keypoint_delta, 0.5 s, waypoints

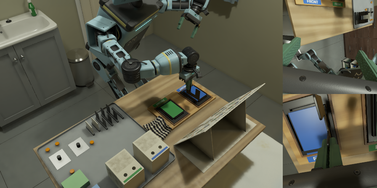R 229 936 1017, 5 100 -6, -77 0 -63, 2. L 239 765 1324, -42 68 -60, -75 -63 -18, 110. Base. Camera 1029, -3 69 72, 100 4 0

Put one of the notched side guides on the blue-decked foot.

R494508503497500498504500504 B500500500
